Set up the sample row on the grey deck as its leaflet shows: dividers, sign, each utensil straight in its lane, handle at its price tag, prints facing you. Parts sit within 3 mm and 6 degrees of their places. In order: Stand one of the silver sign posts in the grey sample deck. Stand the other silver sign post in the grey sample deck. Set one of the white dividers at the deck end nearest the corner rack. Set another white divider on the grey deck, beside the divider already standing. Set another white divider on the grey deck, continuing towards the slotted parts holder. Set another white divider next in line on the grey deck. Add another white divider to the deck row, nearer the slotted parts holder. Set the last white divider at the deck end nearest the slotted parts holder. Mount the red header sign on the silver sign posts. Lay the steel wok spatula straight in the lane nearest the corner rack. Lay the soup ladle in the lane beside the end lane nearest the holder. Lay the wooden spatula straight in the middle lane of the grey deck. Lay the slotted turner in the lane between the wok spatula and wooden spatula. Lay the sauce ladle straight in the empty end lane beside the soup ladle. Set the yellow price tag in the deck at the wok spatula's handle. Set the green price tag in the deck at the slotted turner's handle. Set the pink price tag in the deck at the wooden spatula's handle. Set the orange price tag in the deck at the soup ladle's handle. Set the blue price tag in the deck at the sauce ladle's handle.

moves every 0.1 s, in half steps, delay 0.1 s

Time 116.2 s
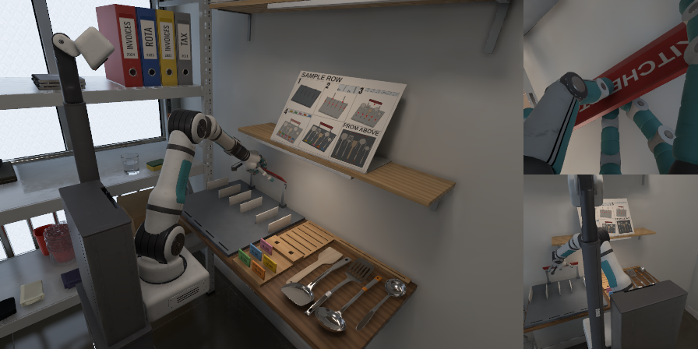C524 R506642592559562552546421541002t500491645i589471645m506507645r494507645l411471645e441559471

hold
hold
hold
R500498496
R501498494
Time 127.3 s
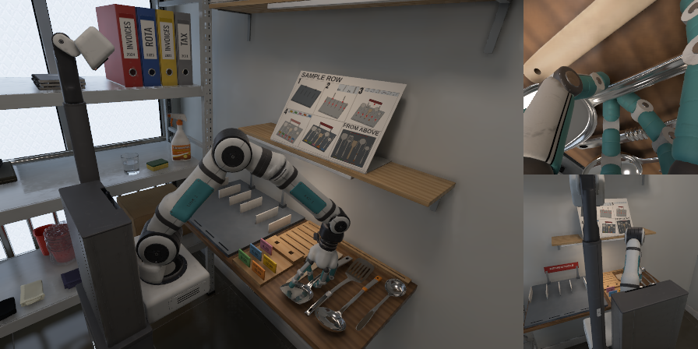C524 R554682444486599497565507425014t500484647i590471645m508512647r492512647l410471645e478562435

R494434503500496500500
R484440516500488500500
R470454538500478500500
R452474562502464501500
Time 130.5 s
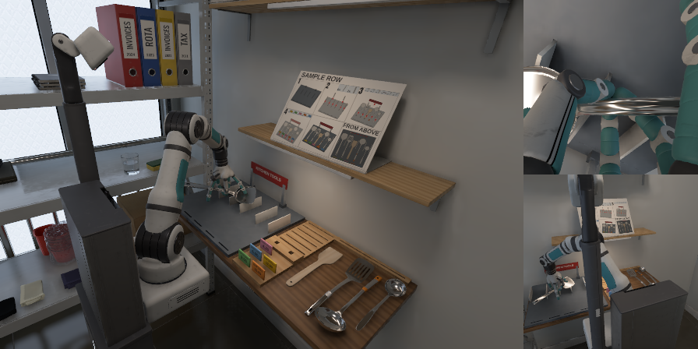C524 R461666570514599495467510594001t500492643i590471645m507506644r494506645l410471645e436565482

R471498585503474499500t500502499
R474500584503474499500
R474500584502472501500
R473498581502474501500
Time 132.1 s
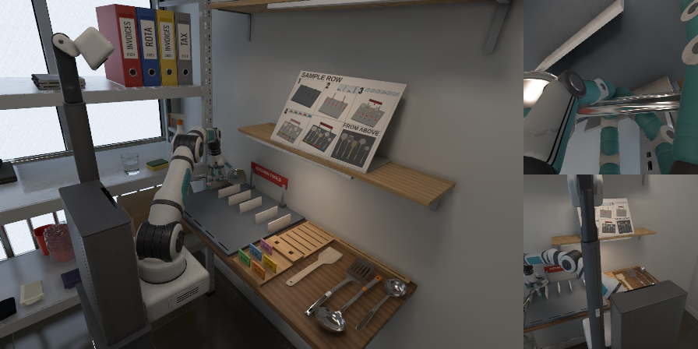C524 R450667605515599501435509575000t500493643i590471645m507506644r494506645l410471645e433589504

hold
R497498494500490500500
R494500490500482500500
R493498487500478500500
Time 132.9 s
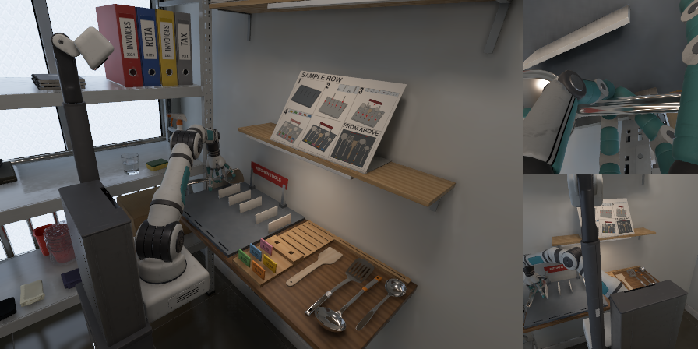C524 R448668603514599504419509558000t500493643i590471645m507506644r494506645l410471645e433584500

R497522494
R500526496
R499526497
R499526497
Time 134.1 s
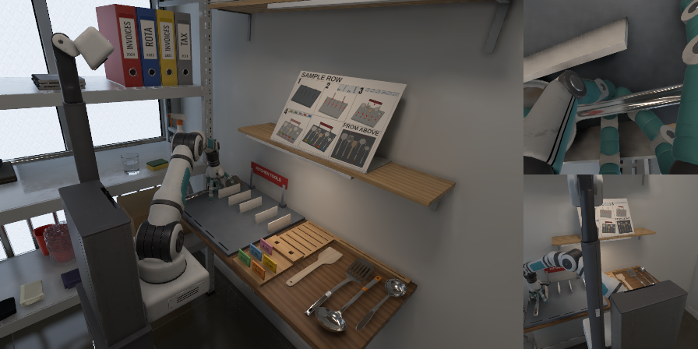C524 R448681602514599504418509557000t500493643i590470645m507506644r494506645l410471645e433587503

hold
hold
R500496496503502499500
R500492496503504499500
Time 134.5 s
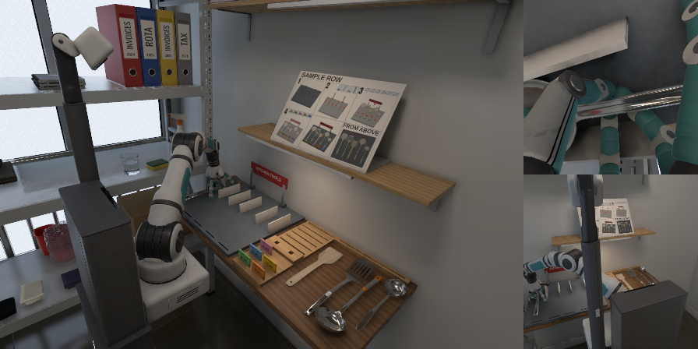C524 R448681602514599504418509556000t500493643i590470645m507506644r494506645l410471645e433587503

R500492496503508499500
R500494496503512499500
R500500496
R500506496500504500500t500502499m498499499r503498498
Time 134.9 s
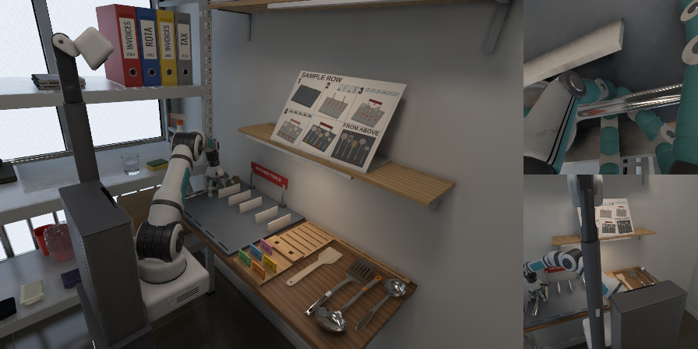C524 R448680602514599504422509562000t500493643i590470645m507506644r494506645l410471645e433587502

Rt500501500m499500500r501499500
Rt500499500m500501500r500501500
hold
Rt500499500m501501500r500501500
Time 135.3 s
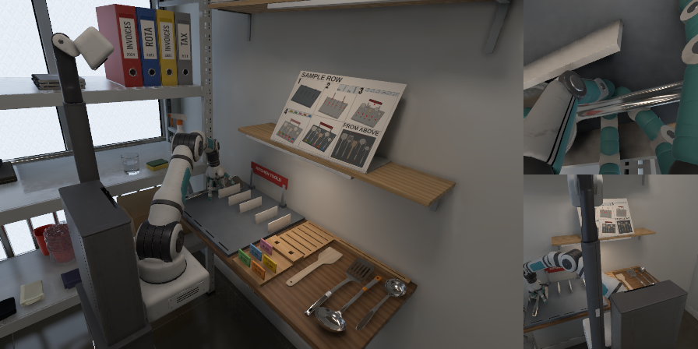C524 R448681602514599502422509562003t500491644i589470645m507507644r493507645l410471645e433587503

Rt500499500m501501500r500501500
Rt500497500m502502500r498502500
Rt500492500i505499497m504506500r495507499l492498496
Rt500490502i513497493m504508502r494509500l487496492
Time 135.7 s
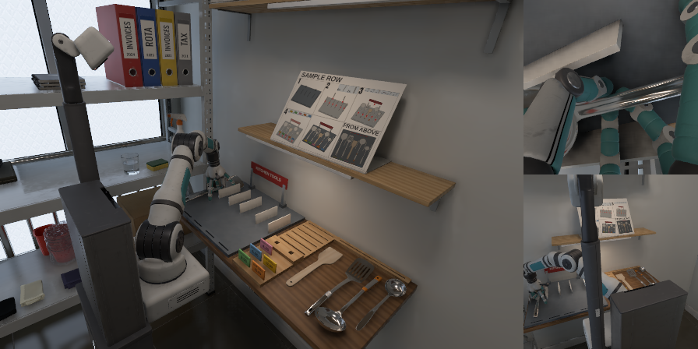C524 R448681602514599502422509562011t500487644i590470645m509510644r491510645l409470644e433588503

Ri517496490m503507502r495509500l484495489
R499498497i519495486r497506501l486495489
Rt500499501m502505502r500501501l490497492
Ri507498494l494498495
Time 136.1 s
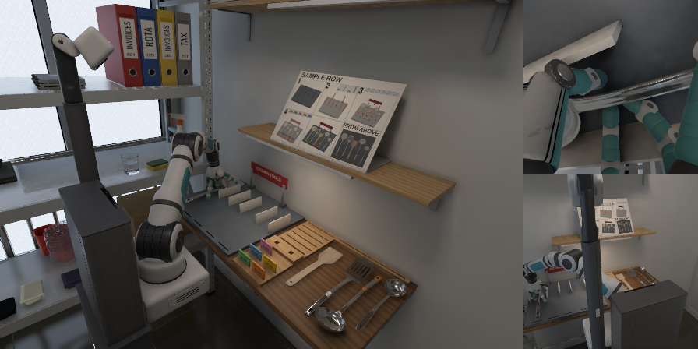C524 R448681601514599503422509562025t500480646i609465633m511514645r486519646l393465634e433587503

Ri502499498m502505502l496499497
Rm502505502r501498500
Rm503506503r501499500
hold
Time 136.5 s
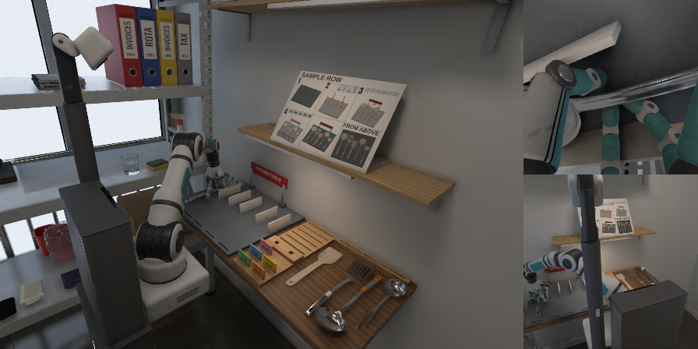C524 R448681601514599503422509562024t500480646i613463629m511515645r488517646l387463629e433587502

R503498502504506500500m503506503
R508496507506512501500m503507503
R511494509506516501500
R511494509506516501500
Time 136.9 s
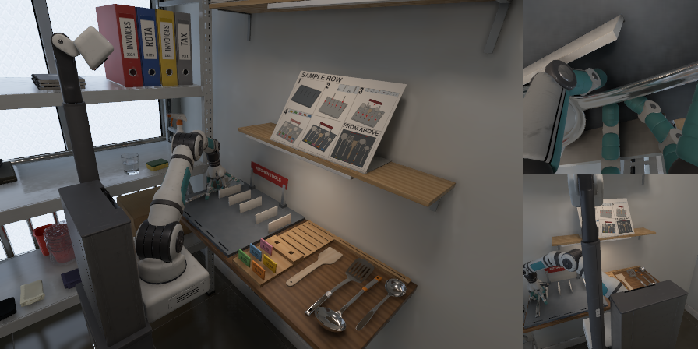C524 R449681603514599505427507568027t500480646i613463629m514519647r488517646l387464629e433587502

R509494509506514501500
R508494507504512500500m500502501
R505494503503508499500m499498499
Rm498495498
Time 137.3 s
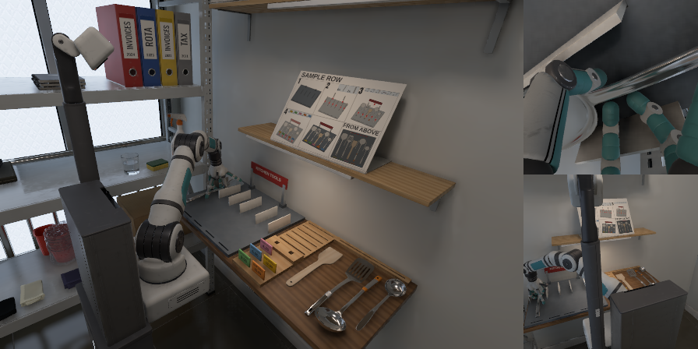C524 R451680605514599507433504574029t500480646i613463629m514522648r488517646l387464629e434588503

hold
Rt500502500m498496499r501499500
Rt500505500m497496500r503496500
R500498496m497496500
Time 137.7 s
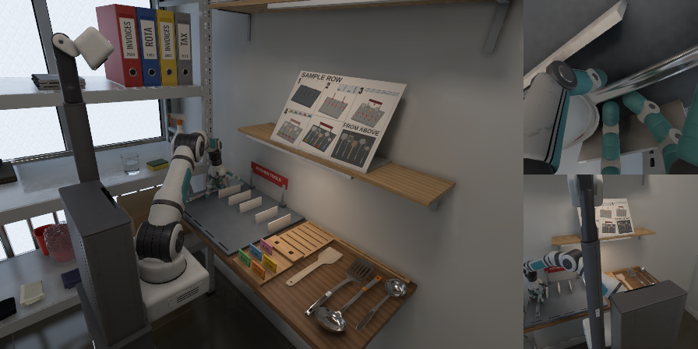C524 R451680605514599507434504575022t500482647i613463629m511516647r489516646l387464629e434588503

Rt500505500m497496500r503496500
Rt500503500m497495500r500499500
Rt500501499m499499499r501499499
Rt500504497i498501502m498497497r502496497l502500501
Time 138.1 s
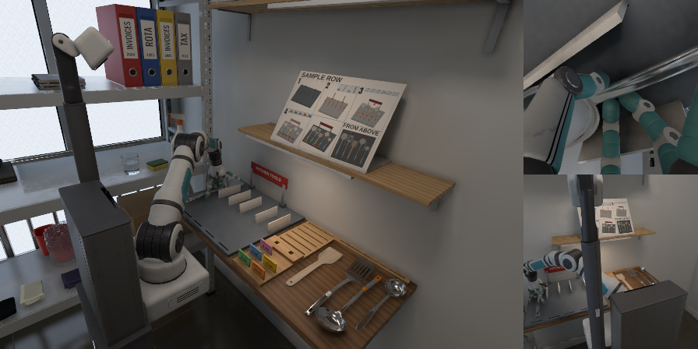C524 R451680605514599507434504575017t500484647i613463629m509513648r490514647l387464629e434588503

Rt500508496i494502505m497495496r504494497l505502505
Rt500507496l506502505
Ri494502505l506502505
Ri494502505l508502506
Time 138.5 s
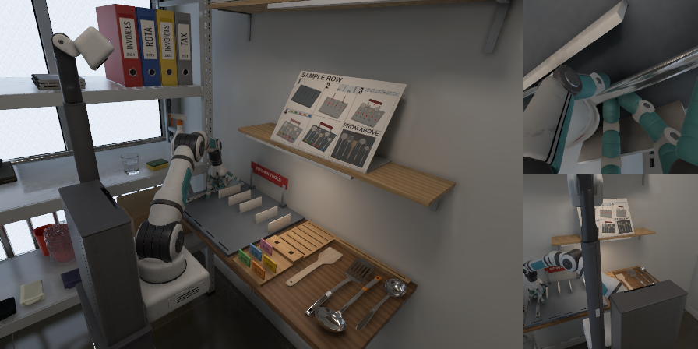C524 R451680605514599507434504575015t500485646i607465634m509513646r491513646l395466636e434588503

Ri494502505m498495498r502495497l504501503
Rt500506497i494502504l501500501
R499496497i494502504
R497492496i493502504l499500499
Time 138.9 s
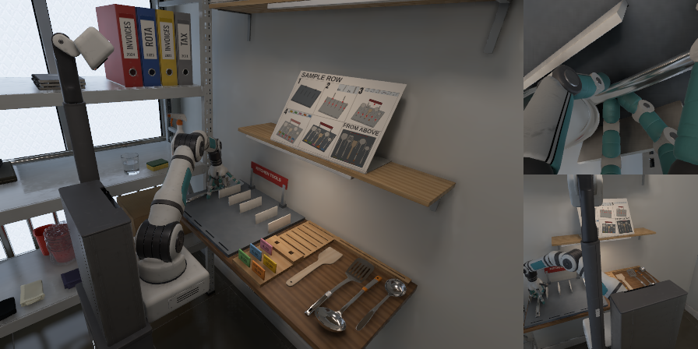C524 R451680605514599507434504575015t500485646i600468639m509513646r491513646l401468641e434588503

R496490495i493502504r501495498
R496496495i494502504
R496502495t500504498i497501502m499496498r500497499l501500501
Rt500501499i502499499m500499499r500501500l500500501
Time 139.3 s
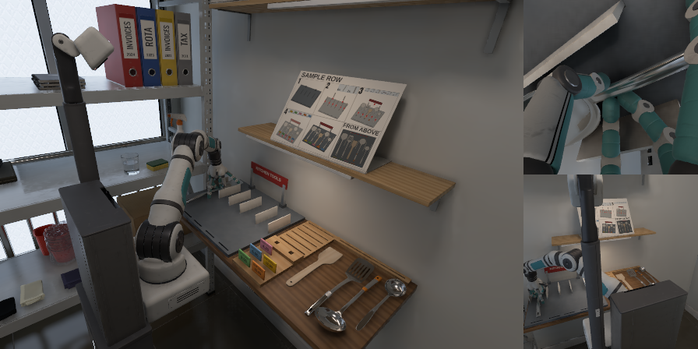C524 R450680605514599507434504575014t500485646i593470644m508513646r492511645l401468640e434587502

Rt500500499i502500499m500501500
Rt500500499i502500499m501501500r500502500
Rt500500499i502500499m501501500r499502500
Rt500499500m502502500
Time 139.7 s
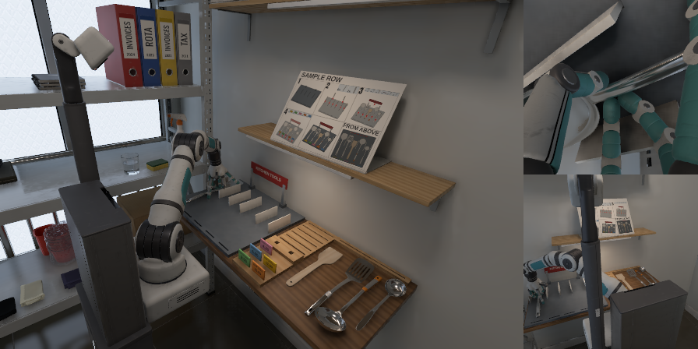C524 R450680605514599507434504575017t500483646i595469643m509514646r492513645l402468641e434587503

Rt500497500m503503500r497503500
Rt500495500i507498495m503504500r496504501l493498495
Ri509497494m503503500
Ri514495489l489496491
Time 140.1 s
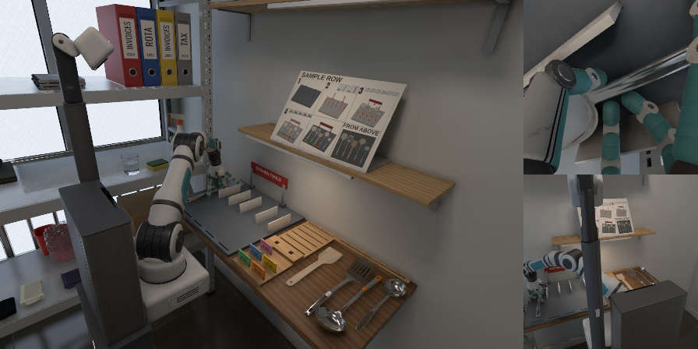C524 R450680605514599507434504575025t500479646i599468640m512517646r489516646l399467639e434587503

Ri511496491
Rl493498494
Ri504499497l494498494
Rl496499496
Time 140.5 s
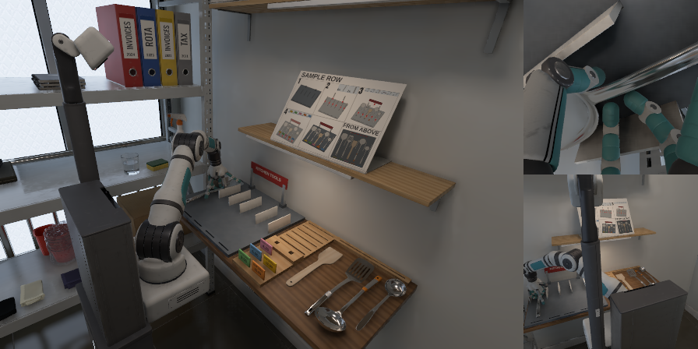C524 R450680605514599507434504575028t500477646i611464631m513518646r488517646l391464633e434587503

Ri501500499l496499496
Rl496499496
Rl496499496
hold
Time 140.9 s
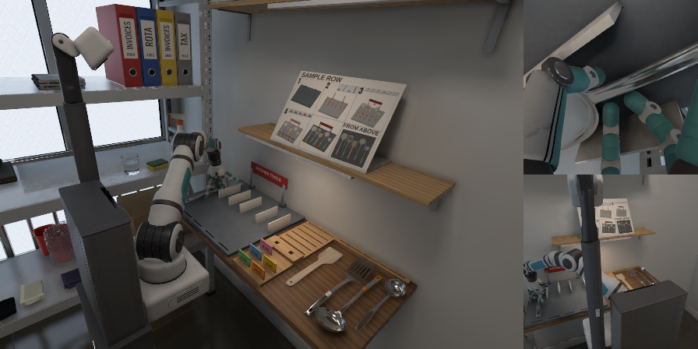C524 R450680605514599507434504575028t500477646i612464629m513518646r488517646l390464632e434587503

hold
hold
hold
hold
hold
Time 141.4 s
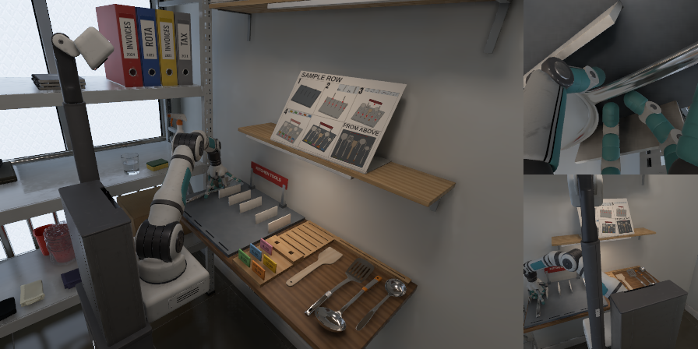C524 R450680605514599507434504575028t500477646i613463629m513518646r488517646l391465632e434587503

R499478497t500499500m501501500r498502500
R496456495t500495500m503504500r496505500
R484446484501500503500t500492500m505507500r495507500
R469450469t500490501m506509501r494509501
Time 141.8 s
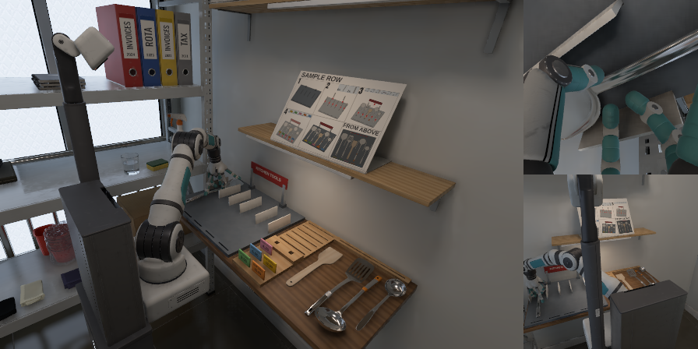C524 R448673604513599507434503575038t500473646i613463629m515521646r484522646l391465632e433584500

R451450452498500503500t500492501m505507501r495507501
R436452439497500505500m503504500
R427464430497500505500t500498500
R424480428498500508500
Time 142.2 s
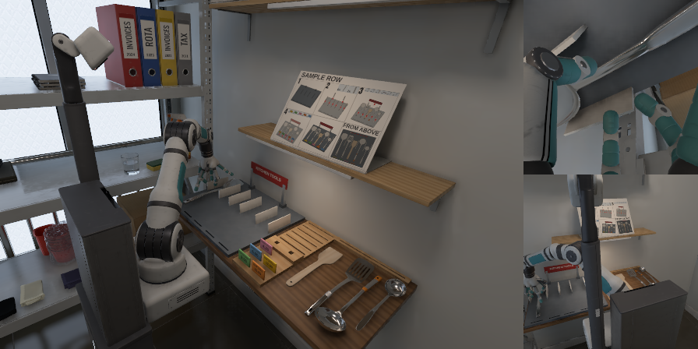C524 R435664592510599507433502575054t500465647i613463629m520528647r480528647l391465632e428571490

R424502430498500508500
R429518435497500505500
R442528447497498505500
R461532462
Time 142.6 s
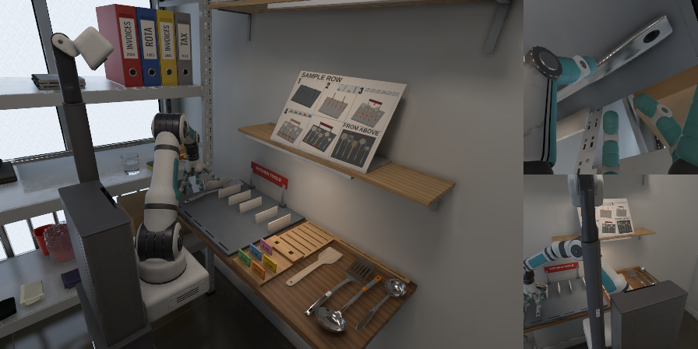C524 R420667578506600505433500574054t500465647i613463629m520528646r480528647l391465632e424564481

R480534478
R491532491
R499520497
hold
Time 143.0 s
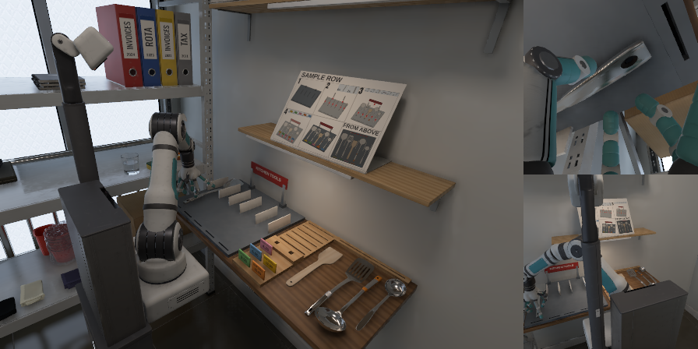C524 R418674576505600505433500574054t500465647i613463629m520528646r480528647l391465632e423565482

hold
hold
R499514497
R499530497
R498530499
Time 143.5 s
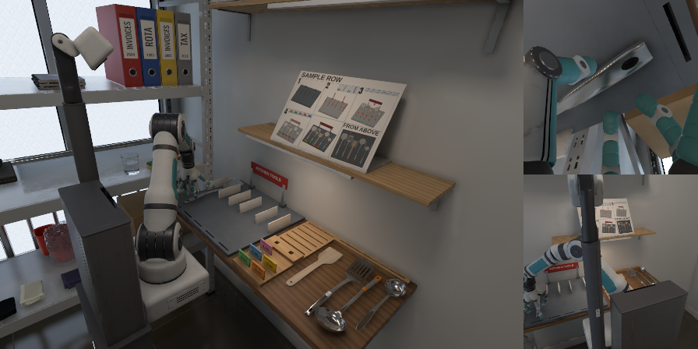C524 R418676576505600505433500574054t500465647i613463629m520528646r480528647l391465632e423566483

R497518501
R495508504
R493502505
R492498507
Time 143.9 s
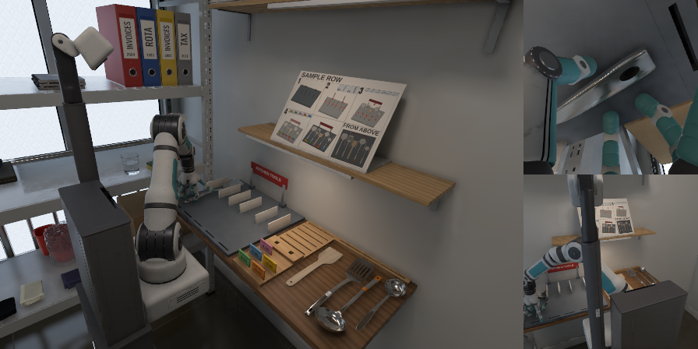C524 R417680577505600505433500574054t500465647i613463629m520528646r480528647l391465632e422568485

R492496507
R492498507
R492498507
hold
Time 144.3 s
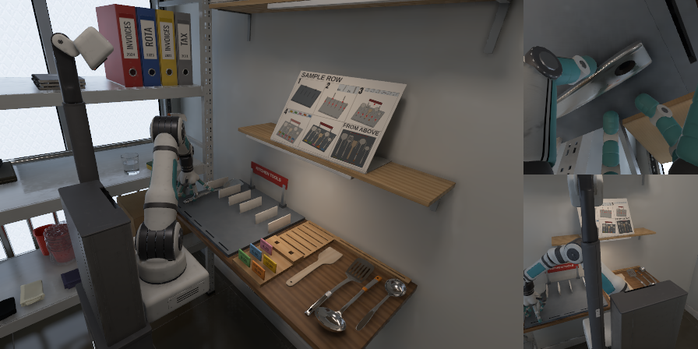C524 R415680579505600505433500574054t500465647i613463629m520528646r480528647l391465632e422569486

hold
R501498494
R504498493
hold
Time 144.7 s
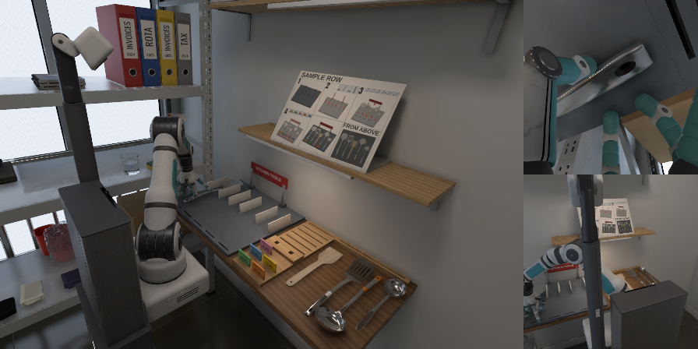C524 R415680579505600505433500574054t500465647i613463629m520528646r480528647l391465632e421569487

hold
hold
R499470497
R502442497500502500500t500503499m499499500r502498499
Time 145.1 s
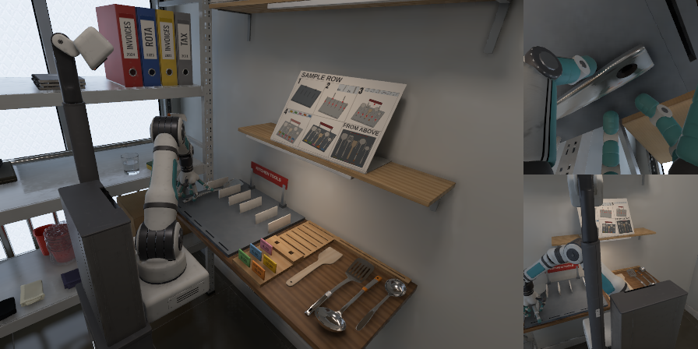C524 R415678579505600505433500574054t500465647i613463629m520528646r480528647l391465632e422568486

R512430486499508502500t500506499m497496500r504495499
R527440472499516502500t500509500m495493500r505492500
R552460447499528502500t500510500m494492500r506491500
R576482425499542502500t500502500m499498500r500499500
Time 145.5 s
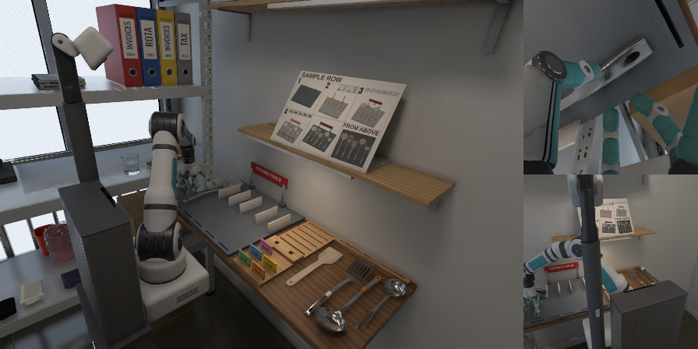C524 R419667575505600504439499580041t500472646i613463629m517524647r483523647l391465632e423564480

R589492414498548503500t500504498i498501502m497496498r503496498l498499498
R591494411498550503500t500501500i501500500m499499500r501499500l497499497
R590494413498550503500t500503501m498497501r502497501
R590494413498550503500t500502501m498497501r502498501
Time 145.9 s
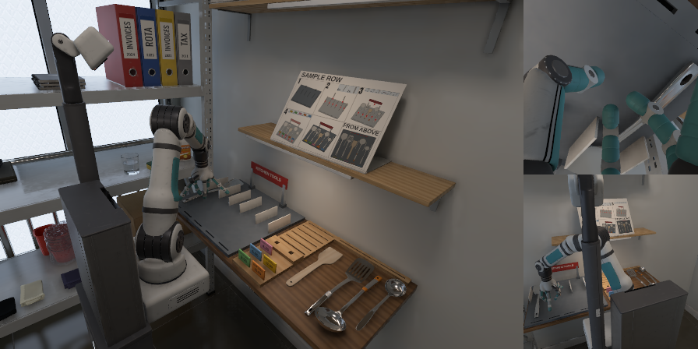C524 R438665557503600502472499596032t500476646i613464629m514520646r486519646l391465633e430556467

R590494413498550503500i499500500m499499499r501498499
R590494413498550503500t500505498i498500501m497496498r503495498l498499498
R590496413497550501500t500501500i502499498m500499500r500499500l496499496
R590496413497550501500
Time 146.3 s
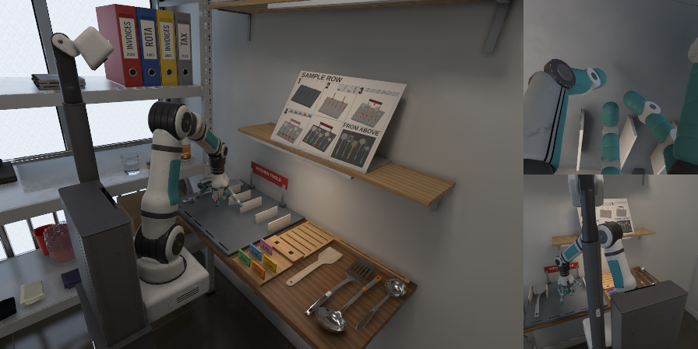C524 R460664536500600501514499599024t500481646i609465633m512517646r488516646l391465633e435550451

R590496413497548501500i504499496
R590496413498548499500l498499498
R590498413498550499500i502499498
R590498413498550499500
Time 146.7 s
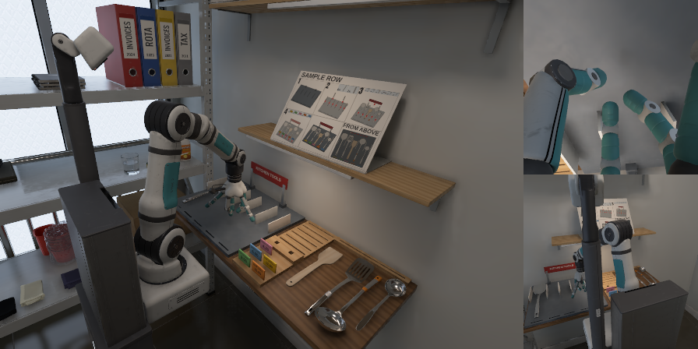C524 R477664519499600500545500589026t500479646i610464632m513517646r487516646l391465633e436548444

R590498413499550497500l496499496
R592498414499550497500i501500499
R592498414498550499500
R592500414498550499500
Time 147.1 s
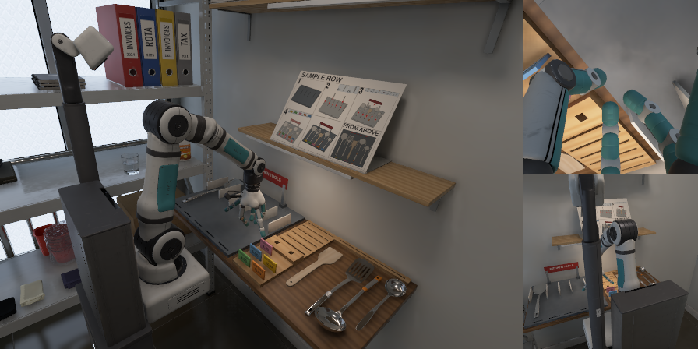C524 R497664501499600500575500566026t500479646i613463629m513517646r487516647l391465632e437548438

R592500414498550499500
R591498411499548497500
R593498412499548497500
R592500414498550499500
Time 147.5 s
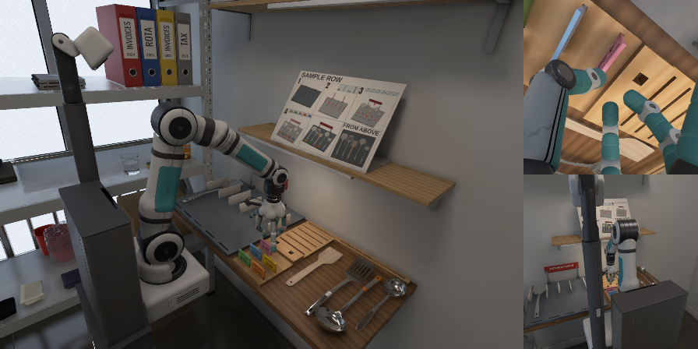C524 R519664480499600501596500529026t500479646i613463629m513517646r487516647l391465632e443548437

R592502414498550499500
R592502414498548499500
R586502420497546498500
R580504426497544498500
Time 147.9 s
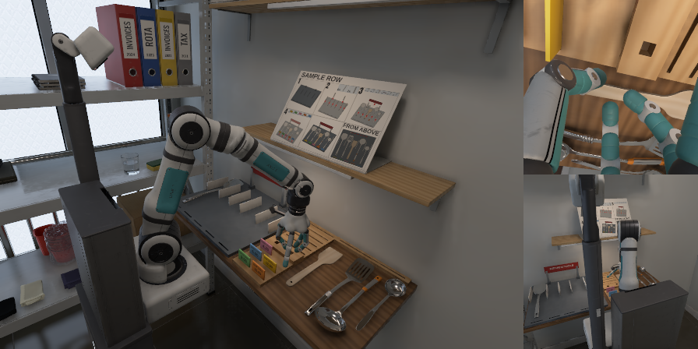C524 R536665463499600501600501497026t500479646i613463629m513517646r487516647l391465632e451550436

R577506428497540498500
R574508429498540499500
R573510431497540501500
R573510431497540501500
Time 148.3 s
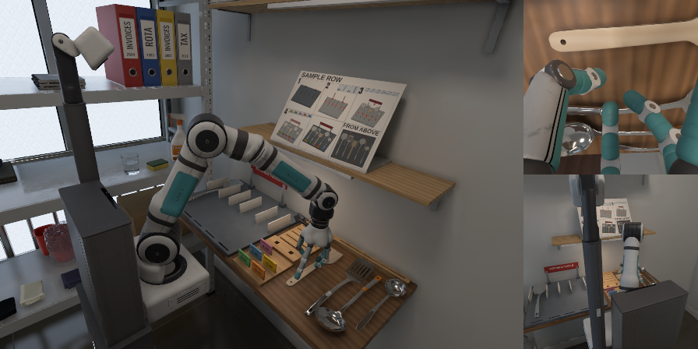C524 R554667446498600499593501463026t500479646i613463629m513517646r487516647l391465632e466556434

R571510430497540498500
R571510430497540498500
R570510431498538499500
R566510434498536499500
